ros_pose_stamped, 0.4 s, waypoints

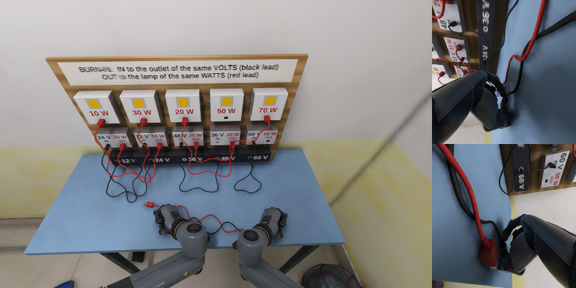R 416 -230 5, 4 -71 -70, 97 -15 20, 7, tips 16 29 107, 25 62 109, 6 44 75, -13 40 66. L 413 222 5, -4 70 -71, -95 -25 -20, 8, tips 16 -29 108, 25 -63 109, 6 -44 74, -13 -40 66. Base. Camera 129 2 726, 70 2 -72, 3 -100 0
right_pose: {position: {x: 0.4164, y: -0.2303, z: 0.0054}, orientation: {x: 0.724, y: 0.572, z: -0.221, w: 0.315}}
right_gripper: {position: 0.0073}
right_thumb: {thumb_x: 0.0164, thumb_y: 0.0295, thumb_z: 0.1072}
right_index: {index_x: 0.0254, index_y: 0.0625, index_z: 0.1087}
right_middle: {middle_x: 0.0056, middle_y: 0.0441, middle_z: 0.0746}
right_ring: {ring_x: -0.0131, ring_y: 0.0403, ring_z: 0.0664}
left_pose: {position: {x: 0.4134, y: 0.2224, z: 0.0055}, orientation: {x: -0.754, y: 0.534, z: 0.239, w: 0.298}}
left_gripper: {position: 0.0081}
left_thumb: {thumb_x: 0.0161, thumb_y: -0.0287, thumb_z: 0.1078}
left_index: {index_x: 0.0254, index_y: -0.0628, index_z: 0.1088}
left_middle: {middle_x: 0.0056, middle_y: -0.0439, middle_z: 0.0744}
left_ring: {ring_x: -0.0131, ring_y: -0.0402, ring_z: 0.0664}
base: {forward: 0.0000, left: 0.0000, turn_left: 0.000}

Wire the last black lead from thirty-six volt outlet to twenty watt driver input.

right_pose: {position: {x: 0.4161, y: -0.2316, z: 0.0023}, orientation: {x: 0.724, y: 0.573, z: -0.222, w: 0.314}}
right_gripper: {position: 0.0012}
right_thumb: {thumb_x: 0.0175, thumb_y: 0.0323, thumb_z: 0.1073}
right_index: {index_x: 0.0253, index_y: 0.0569, index_z: 0.1087}
right_middle: {middle_x: 0.0056, middle_y: 0.0443, middle_z: 0.0739}
right_ring: {ring_x: -0.0132, ring_y: 0.0404, ring_z: 0.0664}
left_pose: {position: {x: 0.4129, y: 0.2234, z: 0.0025}, orientation: {x: -0.754, y: 0.534, z: 0.240, w: 0.298}}
left_gripper: {position: 0.0022}
left_thumb: {thumb_x: 0.0172, thumb_y: -0.0322, thumb_z: 0.1078}
left_index: {index_x: 0.0253, index_y: -0.0571, index_z: 0.1088}
left_middle: {middle_x: 0.0056, middle_y: -0.0439, middle_z: 0.0745}
left_ring: {ring_x: -0.0131, ring_y: -0.0402, ring_z: 0.0665}
